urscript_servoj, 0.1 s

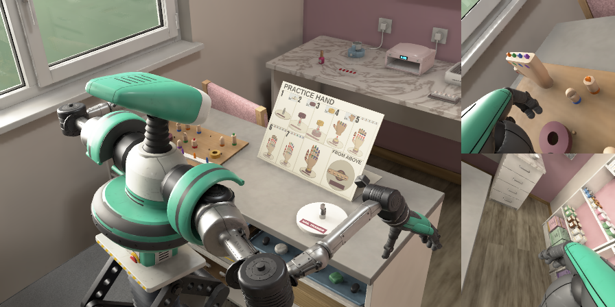R joints 90 115 -73 115 -97 63 -156, 383 -543 170, 1 0 -100, 94 -34 1, 96, tips 15 -12 123, 21 106 124, 4 106 125, -13 107 122, -28 104 102. L joints -42 81 47 108 46 -85 85, 419 571 58, 0 1 -100, -32 -95 -1, 60, tips 15 -11 125, 23 -86 125, 6 -87 125, -10 -40 64, -21 -39 58. Torso joints 236. Base. Camera -523 -998 1037, 54 66 -52, 75 -65 -5
servoj([1.5735, 2.0054, -1.2734, 2.0099, -1.6938, 1.0998, -2.7282]) # right
rq_move(0) # right
set_thumb([0.015, -0.012, 0.123]) # right
set_index([0.021, 0.106, 0.124]) # right
set_middle([0.004, 0.106, 0.125]) # right
set_ring([-0.013, 0.107, 0.122]) # right
set_little([-0.028, 0.104, 0.102]) # right
servoj([-0.7368, 1.4193, 0.8178, 1.8883, 0.8068, -1.4793, 1.4842]) # left
rq_move(95) # left
set_thumb([0.015, -0.011, 0.125]) # left
set_index([0.023, -0.086, 0.125]) # left
set_middle([0.006, -0.087, 0.125]) # left
set_ring([-0.010, -0.040, 0.064]) # left
set_little([-0.021, -0.039, 0.058]) # left
set_torso([0.236])
set_base([0.000, 0.000, 0.0000])

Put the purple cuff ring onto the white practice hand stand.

servoj([1.5736, 2.0060, -1.2732, 2.0108, -1.6936, 1.1000, -2.7281]) # right
servoj([-0.7572, 1.4557, 0.7540, 1.8642, 0.8016, -1.4456, 1.5837]) # left
rq_move(63) # left
set_thumb([0.015, -0.003, 0.124]) # left
set_index([0.024, -0.090, 0.125]) # left
set_middle([0.006, -0.090, 0.125]) # left
set_ring([-0.010, -0.040, 0.066]) # left
set_little([-0.021, -0.039, 0.060]) # left
set_base([0.000, 0.000, -0.0003])
